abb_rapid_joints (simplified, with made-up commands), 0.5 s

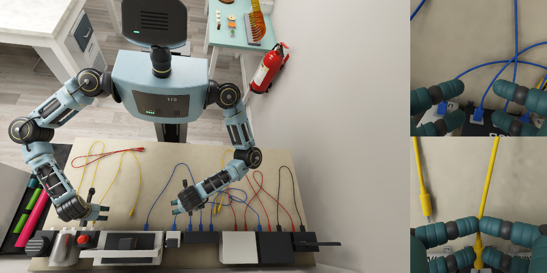R joints 55 55 -76 94 69 -75 -51, 471 -277 32, 1 1 -100, 0 100 1, 0, tips 19 -6 108, 19 7 108, -19 10 108, -19 -10 108. L joints 45 32 -57 104 55 -103 -20, 437 118 101, -1 0 -100, -22 98 0, 26, tips 19 21 109, 19 -21 109, -19 -21 109, -19 22 109. Torso joints 797. Base. Camera 542 83 984, -46 11 -88, 0 99 13
T_ROB_R: MoveAbsJ [55.0,54.5,-76.3,93.8,68.6,-75.4,-50.5], v10, fine, tool0;
T_ROB_R: g_MoveTo 0.0;
T_ROB_R: Set_thumb [18.6,-5.8,108.1];
T_ROB_R: Set_index [18.6,7.1,108.0];
T_ROB_R: Set_middle [-18.6,10.1,108.0];
T_ROB_R: Set_ring [-18.6,-10.0,108.1];
T_ROB_L: MoveAbsJ [44.8,31.5,-56.9,104.2,54.7,-103.0,-20.1], v10, fine, tool0;
T_ROB_L: g_MoveTo 26.0;
T_ROB_L: Set_thumb [18.5,20.9,109.2];
T_ROB_L: Set_index [18.6,-21.3,109.1];
T_ROB_L: Set_middle [-18.6,-21.4,109.1];
T_ROB_L: Set_ring [-18.6,21.6,109.1];
Set_torso [797.1];
Set_base [0.0,0.0,0.0];

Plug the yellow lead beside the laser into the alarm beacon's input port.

T_ROB_R: MoveAbsJ [54.6,53.6,-76.6,92.4,67.6,-74.5,-50.7], v20, fine, tool0;
T_ROB_R: Set_thumb [18.6,-0.8,104.1];
T_ROB_R: Set_index [18.6,-2.1,101.4];
T_ROB_R: Set_middle [-18.6,1.1,101.9];
T_ROB_R: Set_ring [-18.6,-0.5,101.2];
T_ROB_L: Set_thumb [18.5,21.6,109.0];
T_ROB_L: Set_index [18.6,-22.2,109.4];
T_ROB_L: Set_middle [-18.6,-21.3,109.2];
T_ROB_L: Set_ring [-18.6,21.3,109.0];
Set_base [-0.1,0.0,0.0];
